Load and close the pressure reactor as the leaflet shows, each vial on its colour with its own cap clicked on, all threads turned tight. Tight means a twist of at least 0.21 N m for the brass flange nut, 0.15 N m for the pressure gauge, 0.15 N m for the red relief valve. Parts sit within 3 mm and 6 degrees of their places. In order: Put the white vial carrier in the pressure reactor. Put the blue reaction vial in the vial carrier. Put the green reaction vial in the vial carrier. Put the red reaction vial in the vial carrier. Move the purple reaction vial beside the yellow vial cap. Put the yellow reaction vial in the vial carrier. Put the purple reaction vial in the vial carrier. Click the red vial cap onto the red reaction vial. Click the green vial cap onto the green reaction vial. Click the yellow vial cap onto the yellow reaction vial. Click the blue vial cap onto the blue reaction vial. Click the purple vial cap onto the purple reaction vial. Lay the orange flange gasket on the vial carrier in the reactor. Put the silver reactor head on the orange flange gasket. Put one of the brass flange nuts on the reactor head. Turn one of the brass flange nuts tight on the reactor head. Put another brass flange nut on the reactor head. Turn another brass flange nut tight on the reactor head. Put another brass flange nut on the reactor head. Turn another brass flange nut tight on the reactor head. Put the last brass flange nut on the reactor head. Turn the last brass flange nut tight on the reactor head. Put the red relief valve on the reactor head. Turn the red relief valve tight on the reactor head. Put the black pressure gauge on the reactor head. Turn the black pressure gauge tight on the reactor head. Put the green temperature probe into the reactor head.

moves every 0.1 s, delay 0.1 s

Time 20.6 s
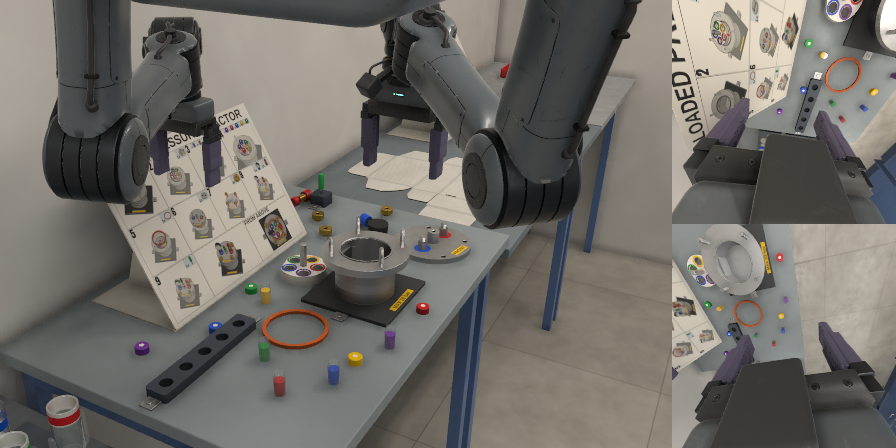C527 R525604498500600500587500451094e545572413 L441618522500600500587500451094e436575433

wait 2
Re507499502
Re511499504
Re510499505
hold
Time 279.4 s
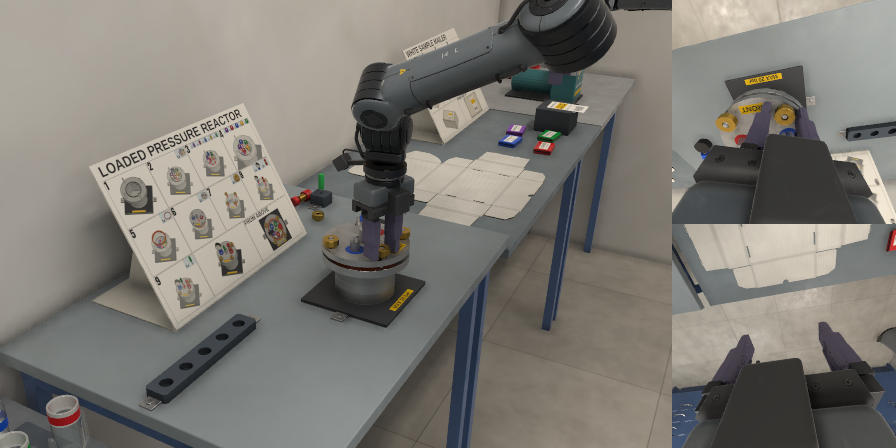C527 R630611664500600500546500589094e713560633 L521650520500600500430500428036e571547477

L499500500500443500500
L500501500500443500500
L500500499499444500500e516517512
L500500499499443500500
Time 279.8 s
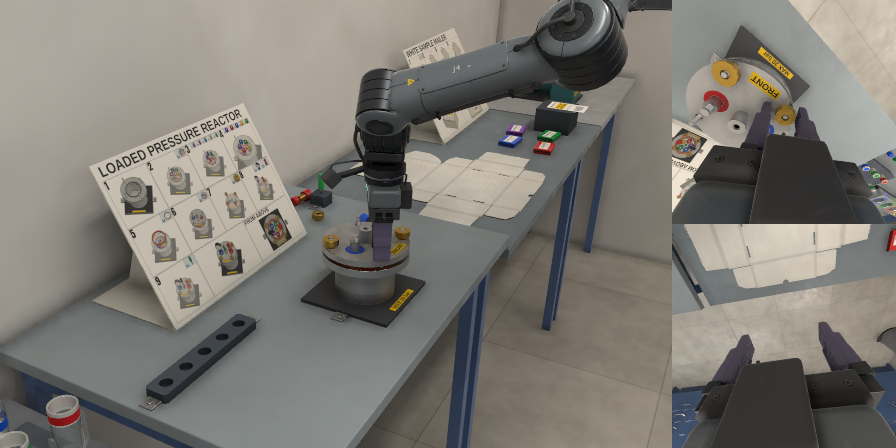C527 R630611664500600500546500589094e713560633 L520650520500600500500500400036e578553481

L501500500500443500500e518518517
L500500500500443500500
L500500500500443500500
L500500500500444500500e517517523
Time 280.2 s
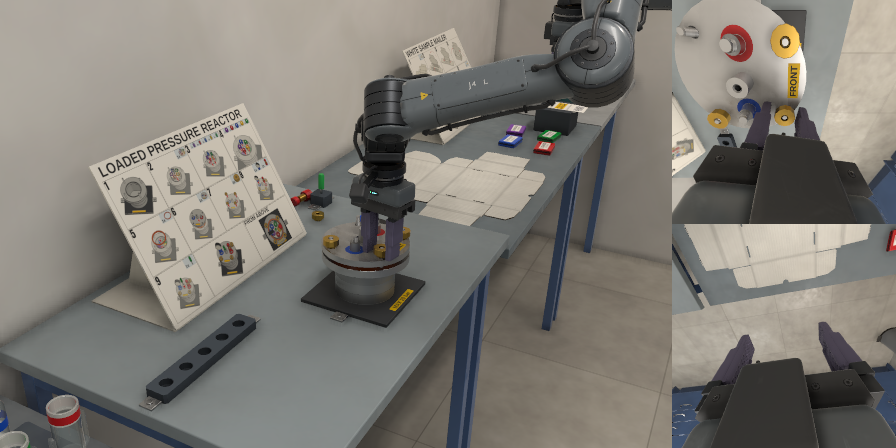C527 R630611664500600500546500589094e713560633 L520650520500600500583500445036e586561488

L500500500500444500500
L500501500500444500500e517517529
L500500500499443500500
L501500500499443500500
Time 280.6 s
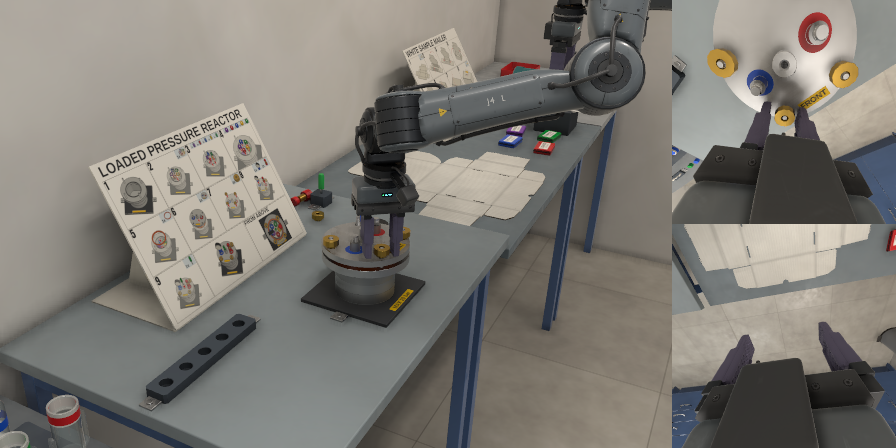C527 R630611664500600500547500589094e713560633 L520650520500600501598500518036e593569499

L500500500500444500500
L499500500500444500500
L499500501499444500500
L500499501499444500500
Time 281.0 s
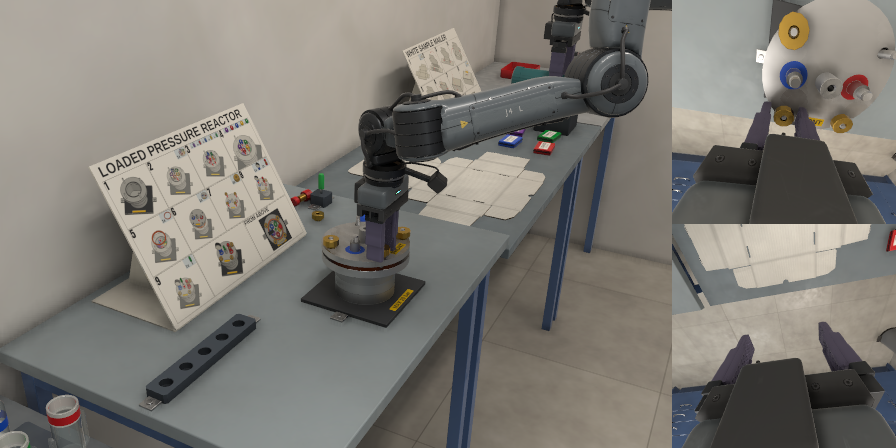C527 R630611664500600500546500589094e713560633 L521650520500600500539499592036e600574514

L500499500500444501500
L500500500500444501500
L500500500499444500500
L500500501499444500500
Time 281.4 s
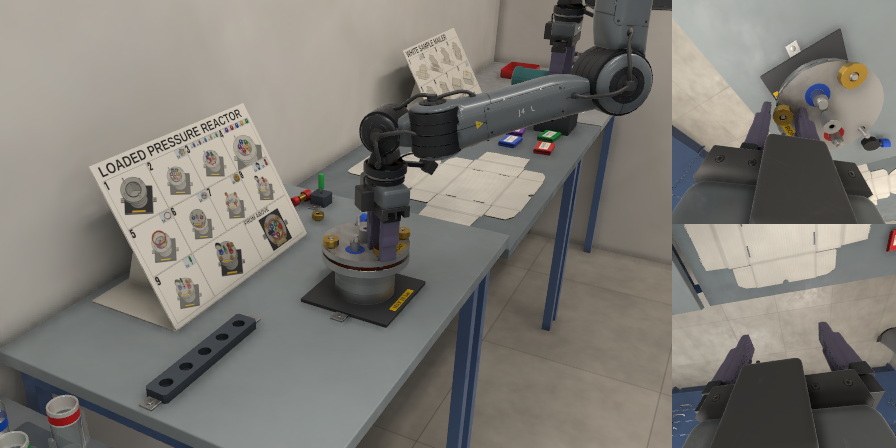C527 R630611664500600500546500589094e713560633 L521650520500600501454500589036e606576524

L500500501500444500500
L500500500500444500500
L499500500499444500500
L498499500499443501500
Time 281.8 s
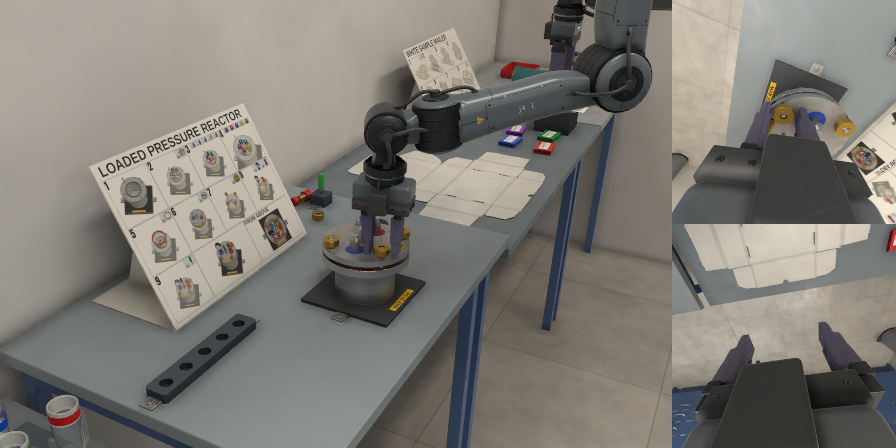C527 R630611664500600500546500589094e713560633 L521650520501600501405500533036e608576530

L499499500499443501500
L499500500500444500500
L499500499500444500500
L500500500500443500500
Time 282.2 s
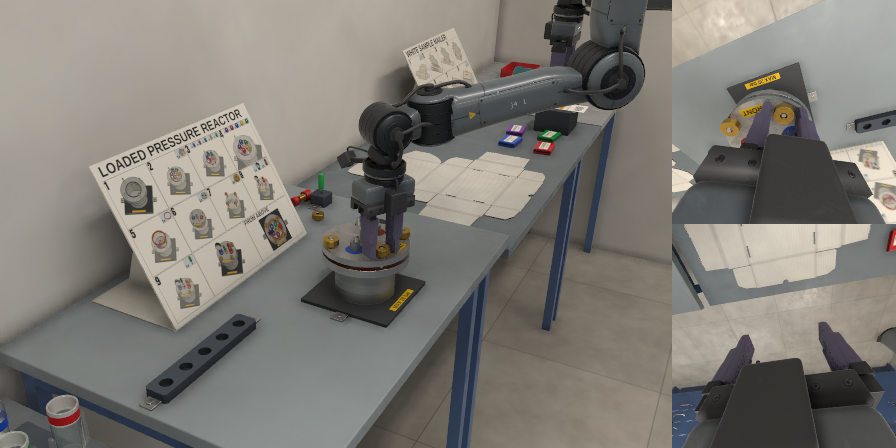C527 R630611664500600500546500589094e713560633 L521650520500600500415500448036e607576535

L500500500499444500500e493499507
L500500499499444500500
L500500498500444500500
L500500500500444500500
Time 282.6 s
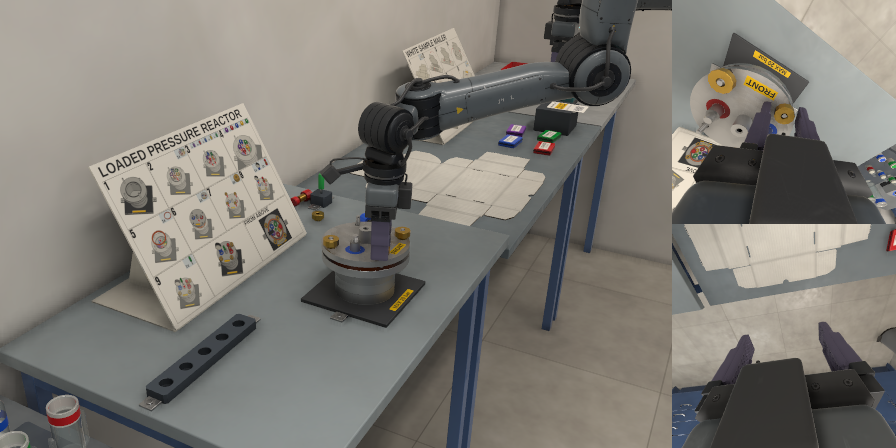C527 R630611664500600500546500589094e713560633 L520650520500600500485500401036e604576539

L499500500500443500500e483497515
L499500498500444500500
L500500499500447499464e474491527
L500500501500461499500
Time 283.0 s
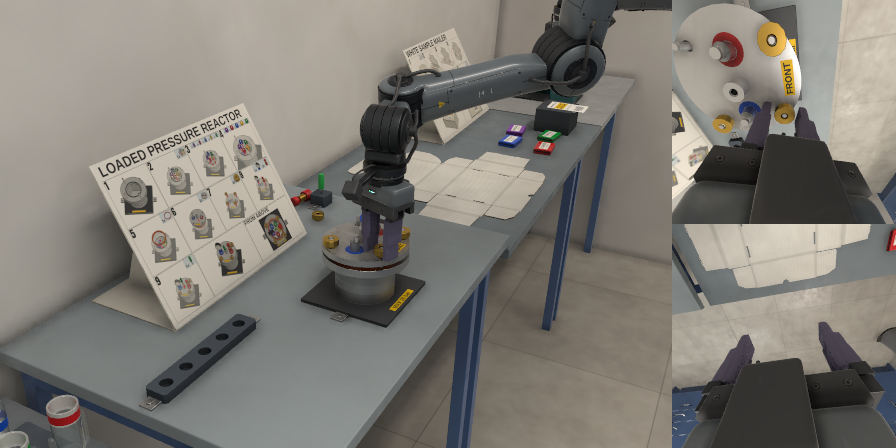C527 R630611664500600500547500589094e713560633 L520650520499600500567501426036e596574548

L500500501500477499500
L502501499499490499500
L500500500499497500500
hold
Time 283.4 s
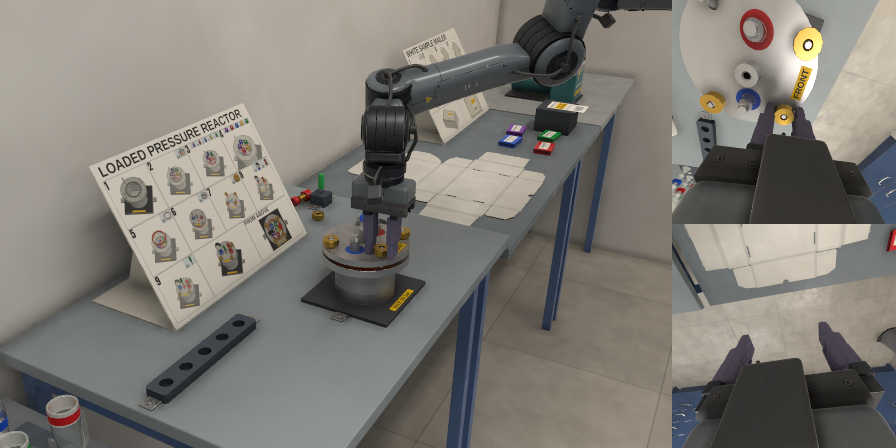C527 R630611664500600500546500589094e713560633 L521650520501600500591499459027e589571554

hold
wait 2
L498499501501516501500
L498500501501532501500
L498500501500544500500e518508479
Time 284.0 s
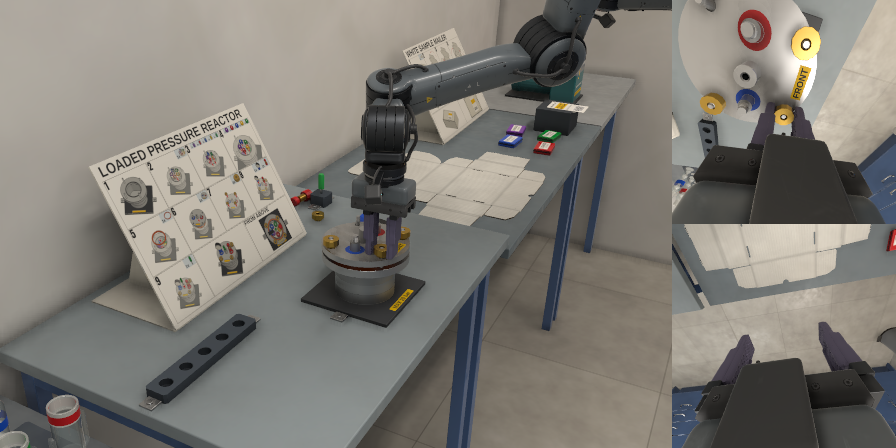C527 R630611664500600500546500589094e713560633 L521650520501600500590499457027e590572553

L498500501500553500500
L498500501500557500500
L498500501500557500500
L498500502500558500500
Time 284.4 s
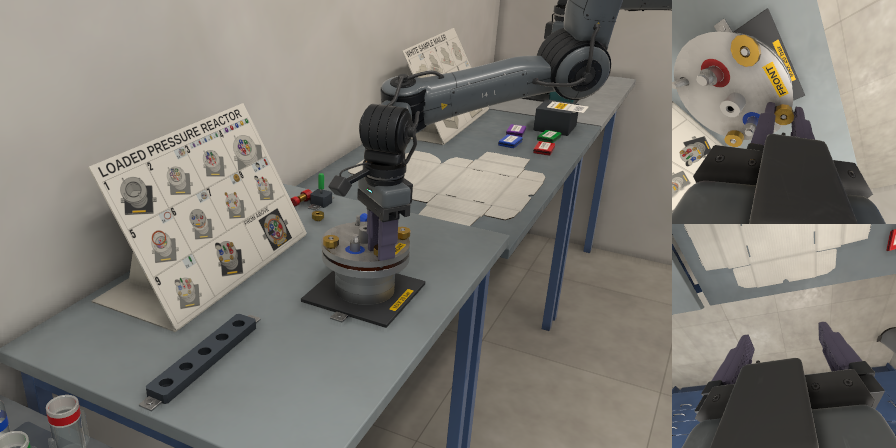C527 R631611664500600500546500589094e713560633 L521650520500600500540500409027e598575544

L499500502500558500500
L499500502500557500500
L499500502500556500500
L499500502500556500500
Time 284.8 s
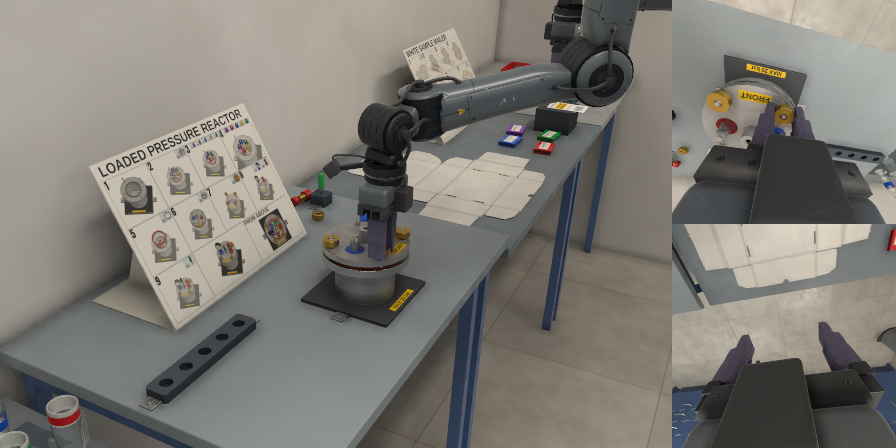C527 R630612664500600500546500589094e713560632 L521650520500600500445500416026e605576538

L500500501500557500500
L500500501500556500500
L500500501500556500500
L499500501500557500500e502500488
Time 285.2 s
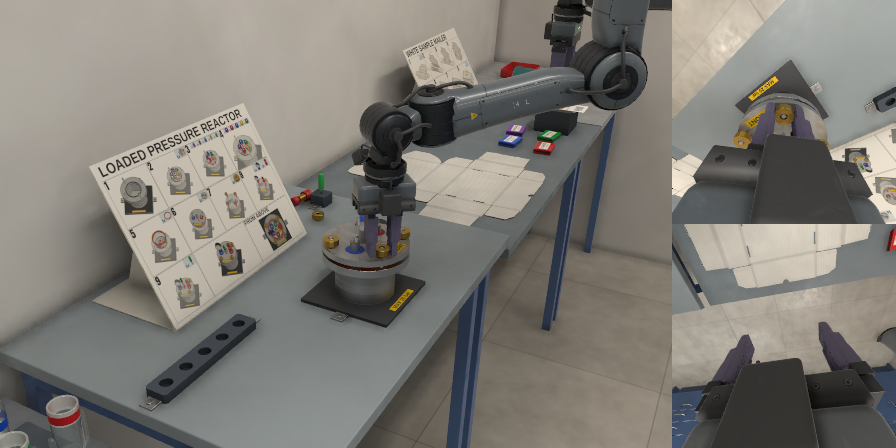C527 R630611664500600500546500589094e713560633 L521650520500600500401500488026e608576533

L499500500500556500500
L499500500500556500500
L499500500500557500500
L499500500500557500500
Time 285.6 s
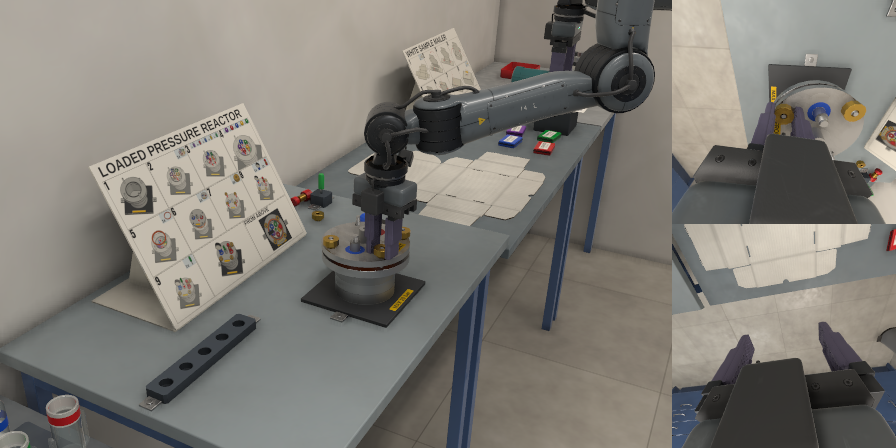C527 R631611664500600500546500589094e713560633 L521650520500600500420500560026e608576528

L498500500500557500500e490499482
L498500500500557500500
L498500501500556500500
L498500501500556501500
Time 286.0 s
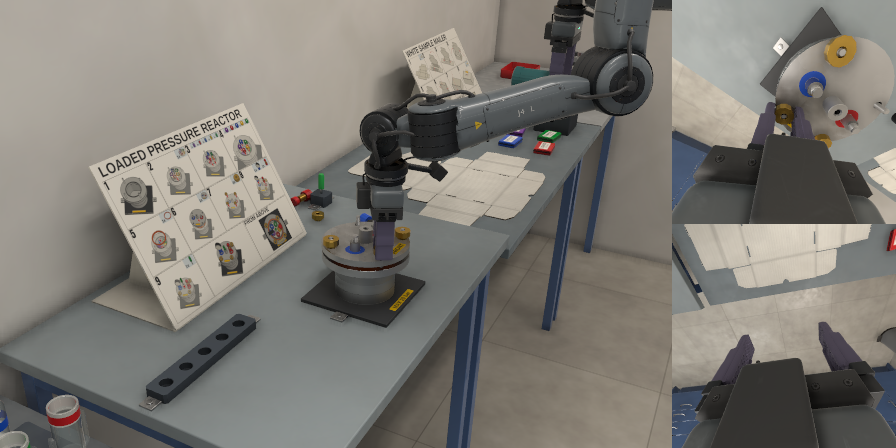C527 R630611664500600500546500589094e713560633 L521650520500600500507500600026e605576522

L497500501500557501500
L497500501500557500500
L497500502500556501500
L498500502500556501500
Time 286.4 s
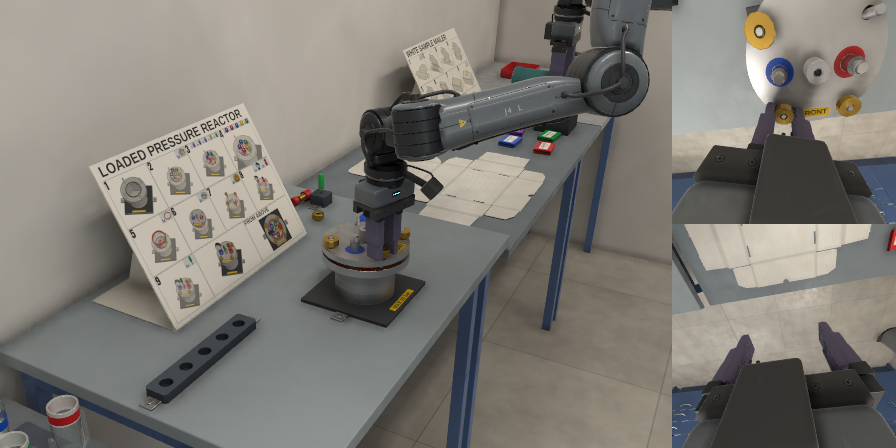C527 R630611664500600500546500589094e713560632 L521650519501600500574500567026e599573510

L498500502500557500500
L498500503500557500500
L498500503501556500500
L499500503501556500500e484483477
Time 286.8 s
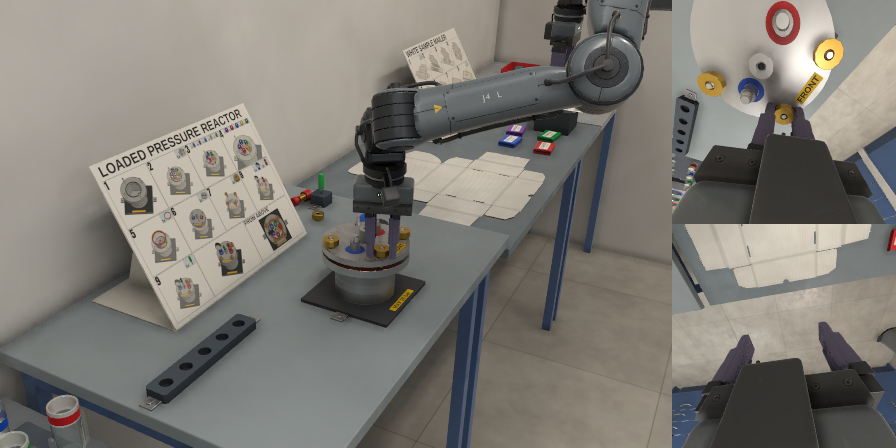C527 R630612664500600500546500589094e713560632 L521650519500600499597499475026e591566495

L499500503501556500500
L499500503501557500500
L500500503500557500500e483484483
L500500503500556500500
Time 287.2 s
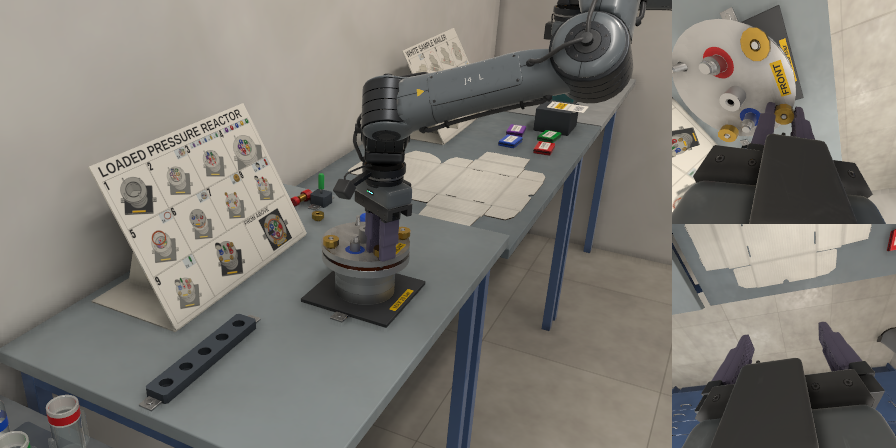C527 R630611664500600500546500589094e713559632 L520650520500600500553500415026e583558485

L500500502501556500500
L500500502500557500500e484484490
L500500502500557500500
L501500502500557500500
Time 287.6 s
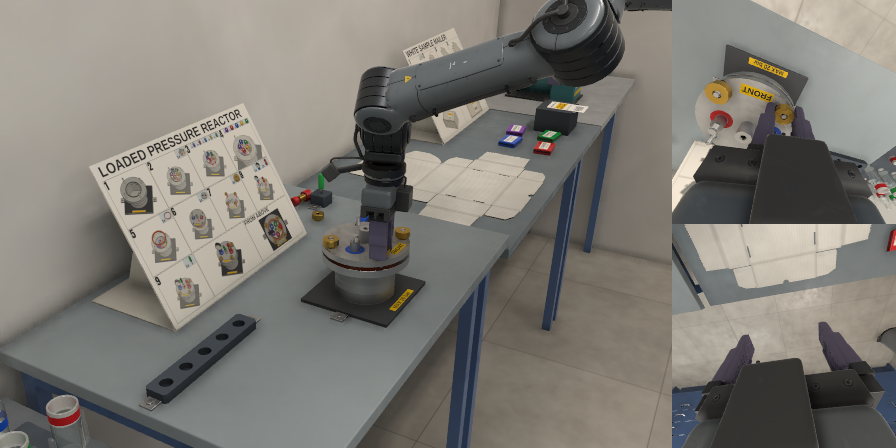C527 R630611664500600500546500589094e713560633 L520650520500600500458500409026e575551479

L501500501500556500500e486486495
L501500501500556499500
L501500501500554499510
L500500501500540500500
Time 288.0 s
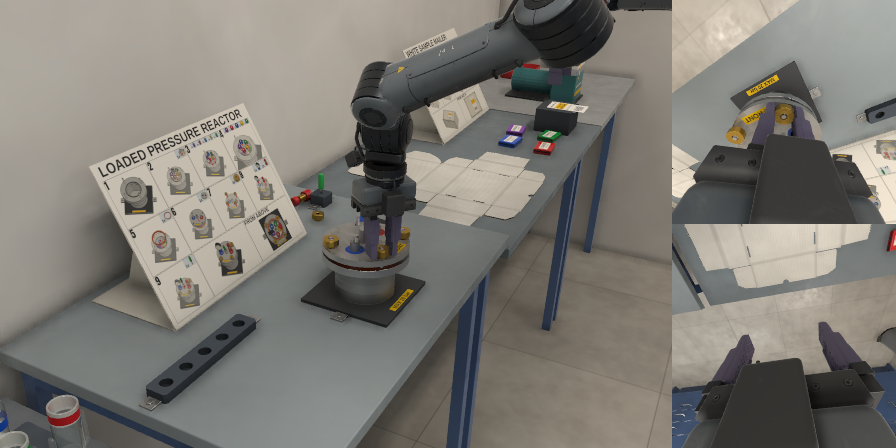C527 R630611664500600500546500589094e713560633 L521650520500600500403500474026e569544476

L500500500500524500500
L500500500500511500500
hold
hold
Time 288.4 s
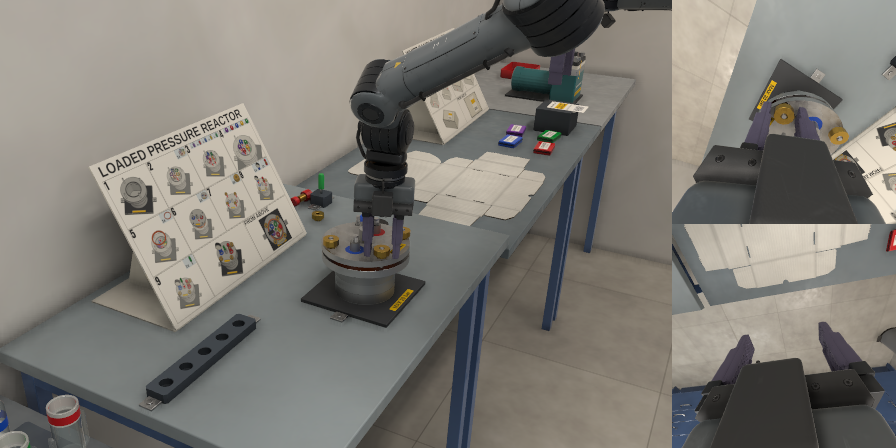C527 R630611664500600500547500589094e713560633 L521650520500600500401500515036e566541475

hold
hold
L500500500500485500500e505506502
L500500500500469500500
L500501500500457500500
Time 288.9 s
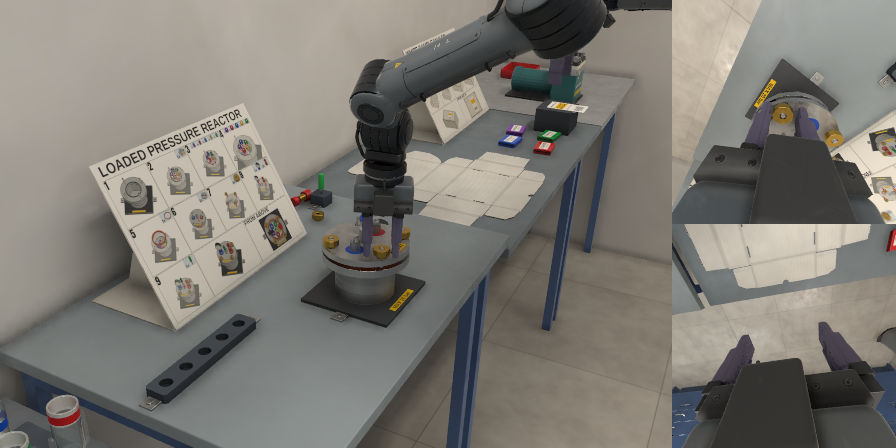C527 R630611664500600500546500589094e713560633 L521650521500600500400500500036e567542476

L499500500500449500500
L500500500500445500500e515515506
L500500500500444500500
L500501500500444500500
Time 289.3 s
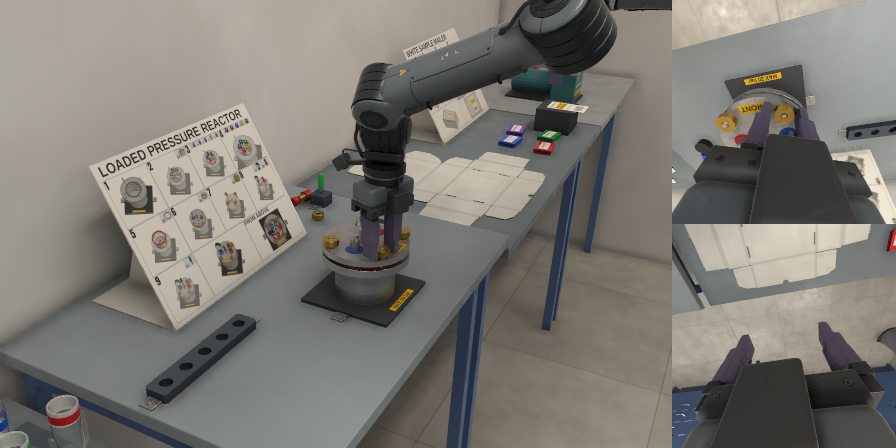C527 R630611664500600500546500589094e713559632 L521650520500600500429500429036e572547477

L499500500500444500500e515517509
L499500500500444500500
L500500500500444500500
L499500500499444500500e517517515
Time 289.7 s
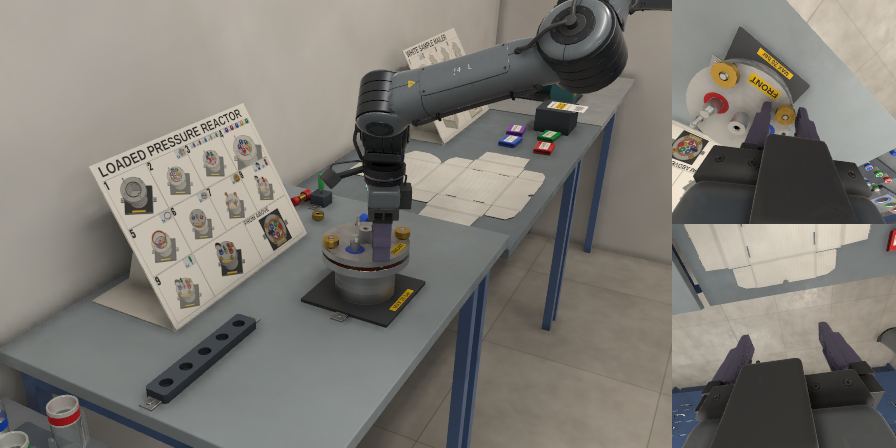C527 R630611664500600500547500589094e713560633 L520650520500600500508500400036e579554481

L500500499499444500500
L501500500500445500500e518518519
L500500500500444500500
L501501500500444500500
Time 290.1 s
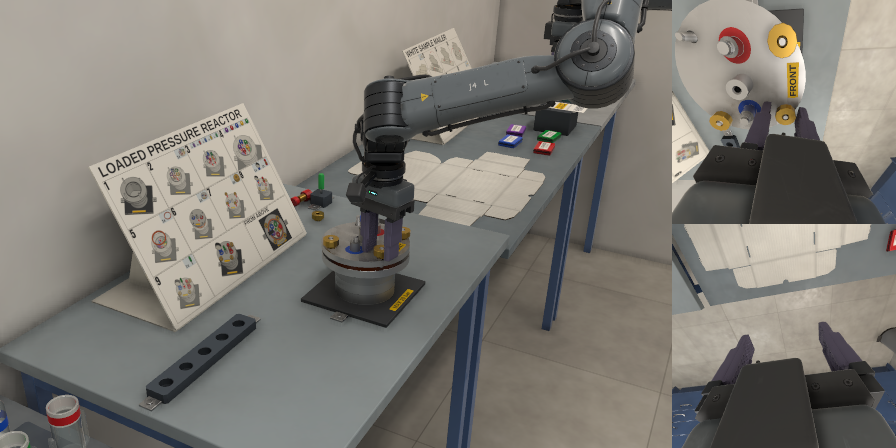C527 R630611664500600500547500589094e713560633 L520650520500600500581500441036e586562489

L500500500500444500500e518516526
L500500499499444500500
L500500500499445500500
L500500500500445500500e517514533
